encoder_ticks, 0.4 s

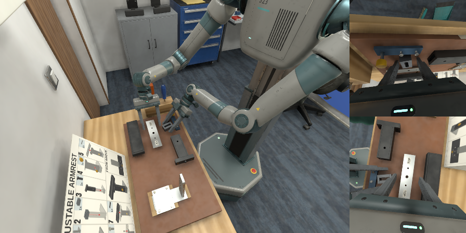R joints 18 28 -23 97 -131 89 -49, 560 -224 92, 10 34 -93, 96 -27 0, 78. L joints 30 -10 -93 76 -14 -87 91, 469 -205 36, 69 -1 -72, 4 100 3, 63. Torso joints 907. Base. Camera 782 343 809, -37 -56 -74, -83 56 -1
2258,2369,1788,3155,558,3061,1496,78,2388,1932,988,2913,1894,1063,3087,63,907,0,0,2048

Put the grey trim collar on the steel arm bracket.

2260,2368,1788,3151,558,3061,1494,78,2400,1933,976,2893,1911,1086,3103,23,906,0,0,2047
